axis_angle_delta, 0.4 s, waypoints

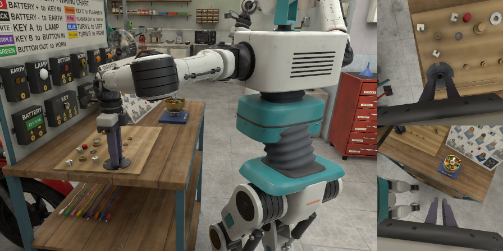R 422 -26 1089, 7 28 -96, 97 -23 0, 14. L 168 548 845, -1 -1 -100, 87 -50 0, 25. Base. Camera -633 664 1264, 85 -40 -36, -42 -91 1

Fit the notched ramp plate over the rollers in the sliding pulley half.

right position: 0.0 0.0 0.0
left position: 1.1 -1.0 2.4; rotation: -0.02 -0.30 -0.95 0.5; gripper: 1.5
base: 0.0 0.0 0.0
